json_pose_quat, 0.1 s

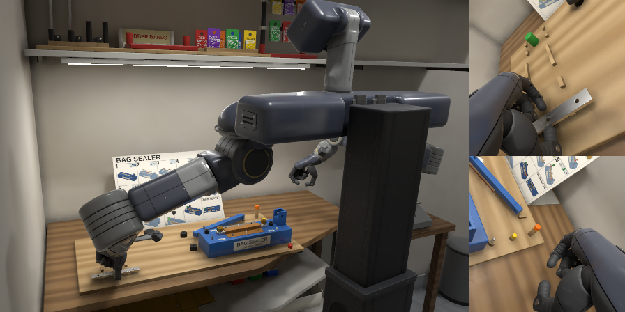R 484 -316 180, 1 0 -100, 85 53 1, 10, tips 17 30 107, 18 65 108, 7 44 74, -10 40 66, -22 39 60. L 451 414 20, 11 9 -99, -99 6 -11, 13, tips 18 -27 107, 17 -66 108, 6 -43 74, -10 -40 66, -21 -39 60. Base. Camera -609 642 657, 83 -49 -25, -50 -86 3
{"right": {"position": [0.484, -0.316, 0.180], "rotation": [0.002, 0.484, 0.875, 0.003], "gripper": 0.010, "thumb": [0.017, 0.030, 0.107], "index": [0.018, 0.065, 0.108], "middle": [0.007, 0.044, 0.074], "ring": [-0.010, 0.040, 0.066], "little": [-0.022, 0.039, 0.060]}, "left": {"position": [0.451, 0.414, 0.020], "rotation": [0.072, -0.684, 0.726, -0.005], "gripper": 0.013, "thumb": [0.018, -0.027, 0.107], "index": [0.017, -0.066, 0.108], "middle": [0.006, -0.043, 0.074], "ring": [-0.010, -0.040, 0.066], "little": [-0.021, -0.039, 0.060]}, "base": [0.000, 0.000, 0.000]}

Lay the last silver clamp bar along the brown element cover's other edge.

{"right": {"position": [0.485, -0.316, 0.179], "thumb": [0.017, 0.029, 0.107], "index": [0.017, 0.064, 0.108], "middle": [0.006, 0.044, 0.074], "ring": [-0.010, 0.040, 0.065], "little": [-0.021, 0.039, 0.060]}, "left": {"position": [0.451, 0.414, 0.018]}}
